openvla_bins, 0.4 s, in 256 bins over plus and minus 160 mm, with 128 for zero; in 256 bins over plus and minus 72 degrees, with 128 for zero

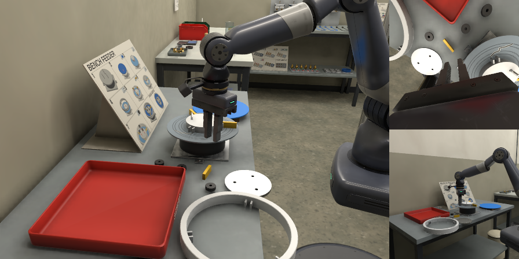R 47 14 846, -2 91 42, -73 -30 62, 20. Camera 479, 1 -91 -42

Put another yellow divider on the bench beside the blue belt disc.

158 83 181 127 179 152 46
